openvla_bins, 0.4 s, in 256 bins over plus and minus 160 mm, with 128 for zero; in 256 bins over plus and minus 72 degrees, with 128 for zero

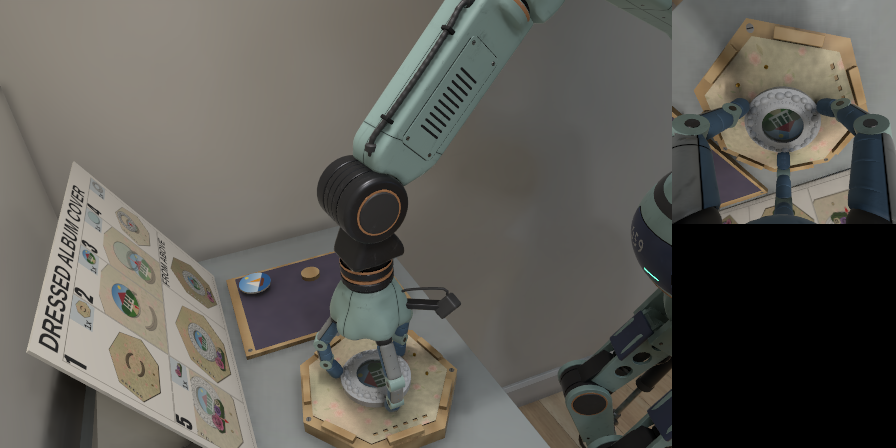R 49 188 660, 9 85 51, -65 44 -62, 84, tips 0 -52 147, 43 24 147, -43 24 147. Base. Camera 539, -9 -85 -51

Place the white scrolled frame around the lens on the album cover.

128 128 128 128 128 128 163 128 123 128 137 133 129 119 133 128 128 128 128
